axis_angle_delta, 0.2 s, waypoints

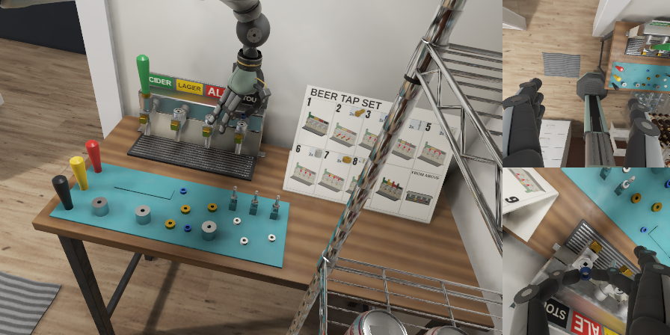R 646 -456 176, -1 -1 -100, -70 71 0, 12, tips 0 -17 128, 23 78 145, 0 13 130, -23 84 143. L 537 144 543, 0 0 -100, 0 -100 0, 126, tips 0 76 145, 23 -74 147, 0 -74 147, -23 -74 147. Base. Camera -111 -552 671, 75 5 -66, 17 -98 12

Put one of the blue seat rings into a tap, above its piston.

right position: 0.1 0.1 -1.8; rotation: 0.80 0.38 -0.46 0.2; gripper: 0.0; thumb: 0.0 0.2 -0.1; index: 0.0 0.0 0.0; middle: 0.0 -0.5 -0.2; ring: 0.0 0.5 -0.3
left position: 0.0 0.0 0.0; rotation: -0.69 -0.72 0.02 0.1
base: 0.0 0.0 0.0
